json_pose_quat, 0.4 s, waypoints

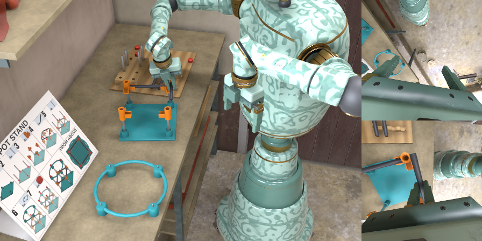R 353 -218 173, -22 -5 -97, -90 41 18, 11. L 313 253 379, 0 0 -100, -23 97 0, 110. Base. Camera 807 1109 1228, -26 -71 -66, -93 37 -4
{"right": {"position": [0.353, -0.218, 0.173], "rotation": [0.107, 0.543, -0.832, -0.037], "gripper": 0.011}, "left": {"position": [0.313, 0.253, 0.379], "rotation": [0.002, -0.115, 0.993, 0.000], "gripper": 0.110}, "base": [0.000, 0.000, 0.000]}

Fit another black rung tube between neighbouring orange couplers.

{"right": {"position": [0.355, -0.211, 0.172], "rotation": [0.109, 0.545, -0.830, -0.040], "gripper": 0.000}}
